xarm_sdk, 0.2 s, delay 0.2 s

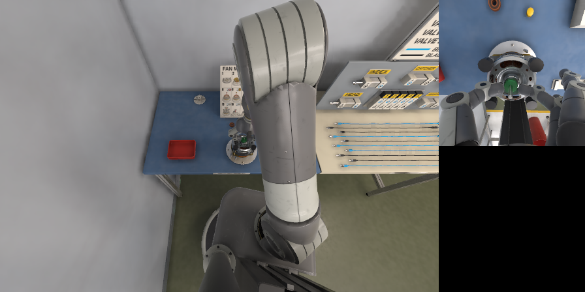R 453 139 131, 0 2 -100, 16 -99 -2, 25, tips 0 -27 158, 30 101 173, 0 22 160, -30 103 173. Base. Camera 3 170 873, 46 10 -88, 21 -98 0
arm.set_servo_cartesian([453.1, 139.1, 130.9, -179.1, -0.2, 9.3])
arm.set_gripper_position(142)
arm.move_thumb(0.0, -26.6, 157.7)
arm.move_index(30.3, 101.4, 173.1)
arm.move_middle(0.0, 22.1, 160.0)
arm.move_ring(-30.3, 103.1, 172.8)
base.move(0.0, 0.0, 0.0)

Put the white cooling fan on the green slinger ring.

arm.set_servo_cartesian([452.8, 139.2, 143.2, -179.1, -0.2, 9.3])
arm.set_gripper_position(149)
arm.move_thumb(0.0, -26.9, 157.8)
arm.move_index(30.3, 124.0, 157.8)
arm.move_middle(0.0, 22.8, 159.9)
arm.move_ring(-30.3, 123.0, 158.7)
base.move(0.0, 0.1, 0.0)
